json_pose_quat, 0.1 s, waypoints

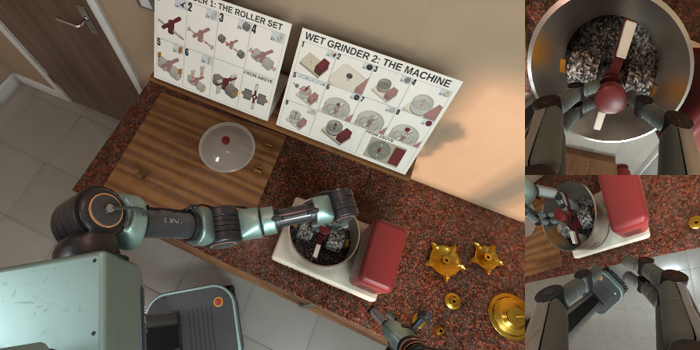R 651 -27 382, 3 44 -90, 68 -67 -31, 25, tips 0 -22 145, 12 20 147, -12 21 147. L 604 246 233, 0 0 -100, 95 -30 0, 32, tips 0 24 145, 12 -23 146, -12 -26 146. Base. Camera 354 29 1300, 7 37 -92, 98 -17 0
{"right": {"position": [0.651, -0.027, 0.382], "rotation": [0.205, -0.909, -0.350, -0.094], "gripper": 0.025, "thumb": [0.000, -0.022, 0.145], "index": [0.012, 0.020, 0.147], "middle": [-0.012, 0.021, 0.147]}, "left": {"position": [0.604, 0.246, 0.233], "rotation": [0.001, 0.807, 0.590, 0.001], "gripper": 0.032, "thumb": [0.000, 0.024, 0.145], "index": [0.012, -0.023, 0.146], "middle": [-0.012, -0.026, 0.146]}, "base": [0.000, 0.000, 0.000]}

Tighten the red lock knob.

{"right": {"rotation": [0.208, -0.910, -0.348, -0.087], "thumb": [0.000, -0.021, 0.145], "middle": [-0.012, 0.020, 0.146]}, "left": {"position": [0.604, 0.246, 0.234], "rotation": [0.000, 0.911, 0.413, 0.000], "gripper": 0.017, "thumb": [0.000, -0.004, 0.132], "index": [0.012, -0.001, 0.138], "middle": [-0.012, -0.002, 0.138]}}
